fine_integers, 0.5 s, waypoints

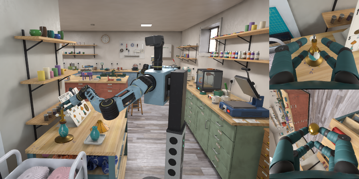R 456 -613 1148, 58 -57 -57, -34 47 -82, 19, tips 19 -18 131, 19 18 130, -19 6 127, -19 -6 127. L 611 346 1055, 82 13 -56, 15 -99 -1, 31, tips 19 24 131, 19 -23 131, -19 -24 131, -19 23 131. Base. Camera -315 1232 1441, 40 -89 -21, -91 -41 1
45557,-61348,114752,-8530,23300,-11675,1914,1906,-1774,13069,1857,1759,13028,-1857,567,12676,-1857,-566,12697,61136,34591,105530,-27065,-2013,-14273,3066,1856,2362,13110,1857,-2324,13076,-1857,-2365,13140,-1857,2342,13095,0,0,0

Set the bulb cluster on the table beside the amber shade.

45512,-61350,114752,-8537,23303,-11681,434,1838,-338,12547,1757,-641,11928,-1857,-433,12146,-1857,504,12168,65277,35131,103330,-27066,-2024,-14277,3044,1856,2323,13123,1857,-2335,13070,-1857,-2344,13152,-1857,2333,13134,7,-2,-16
